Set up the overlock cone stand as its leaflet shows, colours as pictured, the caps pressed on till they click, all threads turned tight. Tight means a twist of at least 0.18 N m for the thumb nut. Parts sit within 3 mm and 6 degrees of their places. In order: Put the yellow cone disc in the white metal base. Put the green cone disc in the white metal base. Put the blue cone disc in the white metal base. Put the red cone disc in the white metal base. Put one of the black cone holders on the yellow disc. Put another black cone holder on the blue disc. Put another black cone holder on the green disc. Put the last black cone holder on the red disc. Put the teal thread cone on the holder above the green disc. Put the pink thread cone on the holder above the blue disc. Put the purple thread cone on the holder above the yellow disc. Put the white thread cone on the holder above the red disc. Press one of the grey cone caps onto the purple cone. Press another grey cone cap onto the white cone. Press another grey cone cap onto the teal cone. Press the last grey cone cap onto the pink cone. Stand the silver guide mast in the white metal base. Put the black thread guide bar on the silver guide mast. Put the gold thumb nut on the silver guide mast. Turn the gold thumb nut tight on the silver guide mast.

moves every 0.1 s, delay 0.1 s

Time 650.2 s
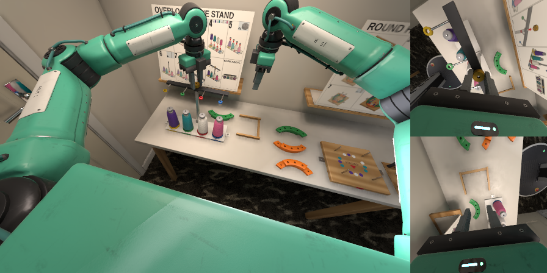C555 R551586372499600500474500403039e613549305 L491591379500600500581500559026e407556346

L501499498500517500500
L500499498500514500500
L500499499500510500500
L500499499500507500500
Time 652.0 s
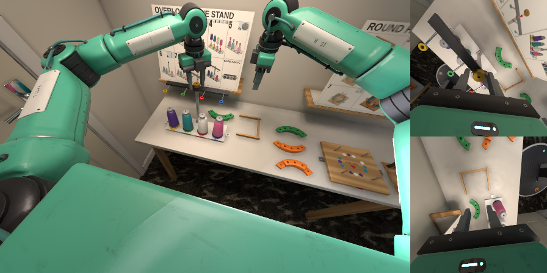C555 R551586372499600500474500403039e613549305 L491590379500600500589500545042e407554346

L481481487e483485492
L466483479e467482484
L455482473e458487478
L453482471e458494476
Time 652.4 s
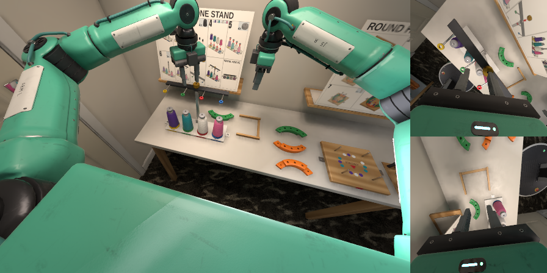C555 R551586372499600500474500403039e613549305 L481583373500600500589500545042e394549339

L457484473
L465488479
L475491484
L485493490
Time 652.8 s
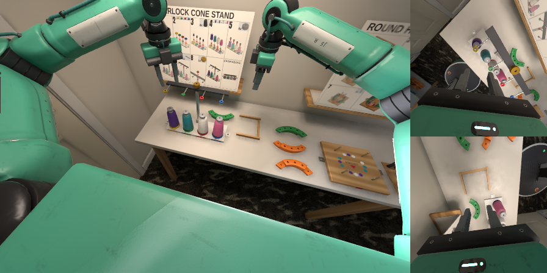C554 R551586373499600500474500403039e613549305 L465577363500600501589499545042e381548330

L494496494
hold
hold
hold
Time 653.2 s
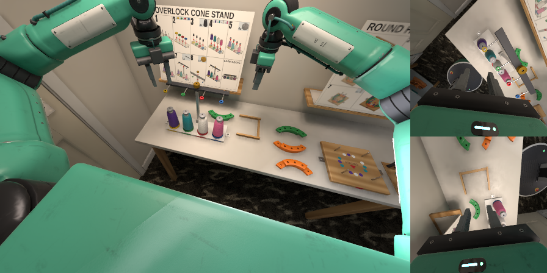C554 R551586373499600500474500403039e613549305 L462576362500600500589500545042e379548329

hold
hold
hold
hold
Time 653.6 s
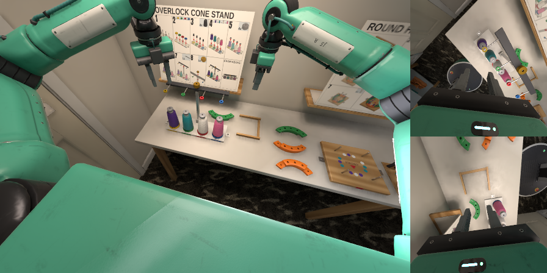C554 R551586373499600500474500403039e613549305 L462576362500600500589500545042e379548329

hold
hold
hold
hold
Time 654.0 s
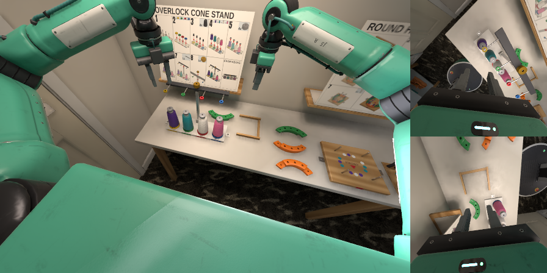C554 R551586373499600500474500403039e613549305 L462576362500600500589500545042e379548329

done
